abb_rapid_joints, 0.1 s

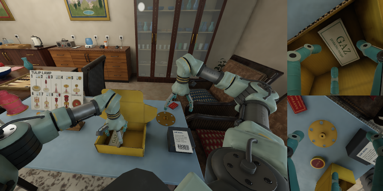R joints 76 85 -61 108 -135 132 17, 362 -503 167, 0 0 -100, -74 67 0, 140, tips 0 -78 146, 68 39 146, -68 39 146. L joints 88 -11 -95 72 -122 102 99, 459 -160 57, 0 0 -100, 67 74 0, 77, tips 0 58 147, 35 -22 146, -34 -21 146. Torso joints 265. Base. Head -37 34. Camera 96 -57 563, 66 -50 -57, -60 -80 0
T_ROB_R: MoveAbsJ [76.1,85.0,-61.2,108.2,-134.9,131.9,17.0], vmax, fine, tool0;
T_ROB_R: g_MoveTo 140.1;
T_ROB_R: Set_thumb [0.0,-78.1,146.4];
T_ROB_R: Set_index [67.5,39.1,146.4];
T_ROB_R: Set_middle [-67.5,39.1,146.4];
T_ROB_L: MoveAbsJ [88.3,-11.5,-95.3,71.5,-121.7,101.8,99.1], vmax, fine, tool0;
T_ROB_L: g_MoveTo 77.1;
T_ROB_L: Set_thumb [0.0,58.4,146.6];
T_ROB_L: Set_index [34.5,-21.5,146.2];
T_ROB_L: Set_middle [-34.5,-21.5,146.1];
Set_torso [265.0];
Set_base [0.0,0.0,0.0];
Set_head [-37.0,34.4];

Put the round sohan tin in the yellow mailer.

T_ROB_R: MoveAbsJ [75.9,83.5,-61.2,108.2,-135.3,131.9,18.3], vmax, fine, tool0;
T_ROB_R: Set_thumb [0.0,-78.1,147.1];
T_ROB_R: Set_index [67.7,39.5,146.9];
T_ROB_R: Set_middle [-67.6,39.6,146.9];
T_ROB_L: MoveAbsJ [94.1,-8.9,-92.3,74.4,-118.5,105.2,97.6], vmax, fine, tool0;
T_ROB_L: g_MoveTo 87.7;
T_ROB_L: Set_thumb [0.0,55.6,146.6];
T_ROB_L: Set_index [42.8,-25.5,146.5];
T_ROB_L: Set_middle [-42.8,-25.4,146.3];
Set_base [0.2,-0.2,0.0];
